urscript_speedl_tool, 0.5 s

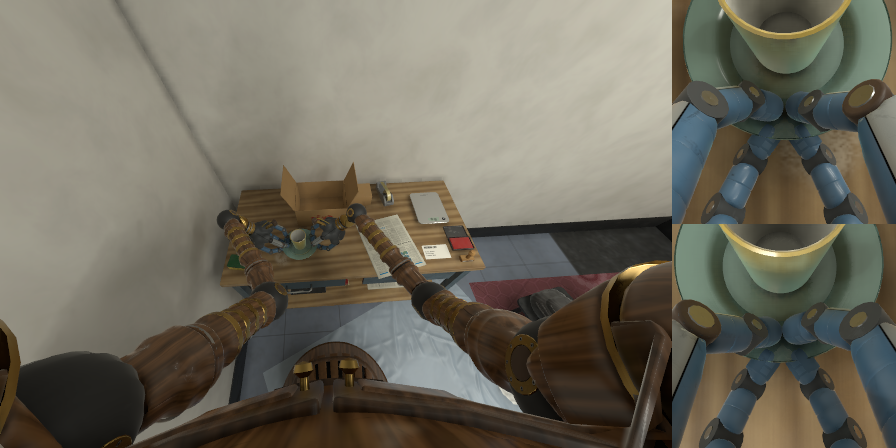R -97 931 544, -64 77 -2, 49 44 75, 13, tips 0 -16 174, 15 -3 175, -2 17 176, -18 1 175. L -243 931 534, 64 77 6, 59 -44 -68, 13, tips 0 16 176, 15 1 176, -1 -17 176, -17 0 176. Camera 995, 0 82 57, 100 0 0

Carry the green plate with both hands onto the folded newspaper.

speedl(in_tool([-0.111, 0.112, -0.136, 0.00, 0.00, 0.00]), a=5) # right
rq_move(255) # right
set_thumb([0.000, 0.000, 0.000]) # right
set_index([0.000, 0.000, 0.000]) # right
set_middle([0.000, 0.000, 0.000]) # right
set_ring([0.000, 0.000, 0.000]) # right
speedl(in_tool([0.116, 0.112, 0.131, 0.00, 0.00, 0.00]), a=5) # left
rq_move(255) # left
set_thumb([0.000, -0.002, -0.001]) # left
set_index([-0.002, -0.002, -0.001]) # left
set_middle([0.000, 0.000, 0.000]) # left
set_ring([0.000, 0.000, 0.000]) # left
